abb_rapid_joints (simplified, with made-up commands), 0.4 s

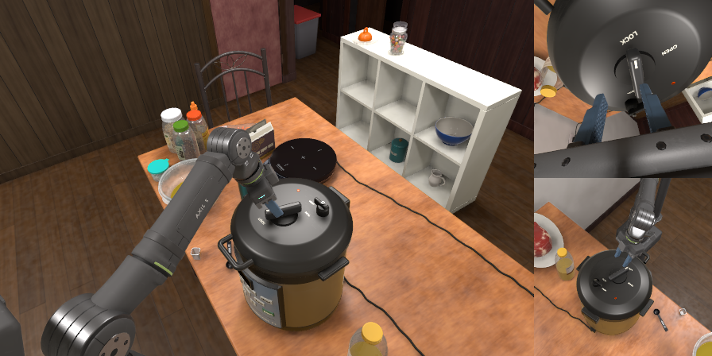R joints -32 1 73 -13 88 43, 415 186 468, 37 -3 -93, 21 98 5, 45. Camera 149 -377 1115, 31 68 -67, 88 -47 -8
MoveAbsJ [-31.9,0.7,73.5,-13.0,88.3,42.7], v10, fine, tool0;
g_MoveTo 45.1;

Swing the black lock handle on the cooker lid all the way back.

MoveAbsJ [-35.2,3.0,72.2,-17.6,88.0,46.2], v50, fine, tool0;
